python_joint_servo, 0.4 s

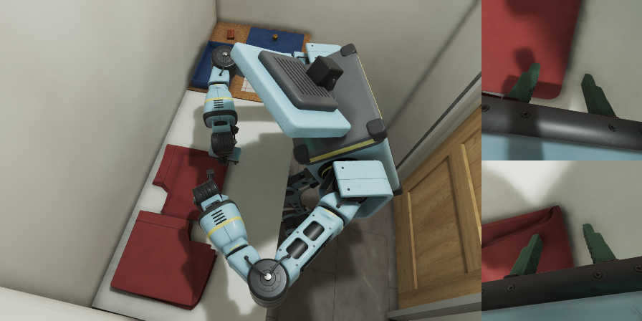R joints 127 8 -104 102 -83 91 17, 412 -29 46, -4 -27 -96, -97 26 -3, 60. L joints 122 48 -99 114 96 -70 -42, 463 164 48, -3 -24 -97, -96 26 -3, 61. Torso joints 358. Base. Camera 394 599 1059, -3 -52 -85, -100 5 0
right.servo_j([2.219, 0.148, -1.817, 1.787, -1.452, 1.596, 0.304])
right.gripper.move(0.060)
left.servo_j([2.138, 0.836, -1.734, 1.983, 1.676, -1.227, -0.729])
left.gripper.move(0.061)
torso.move(0.358)
base.move(0.000, 0.000, 0.000)

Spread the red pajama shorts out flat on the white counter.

right.servo_j([2.192, 0.140, -1.837, 1.782, -1.481, 1.577, 0.312])
left.servo_j([2.106, 0.836, -1.746, 1.985, 1.641, -1.203, -0.724])
base.move(0.000, 0.000, -0.001)
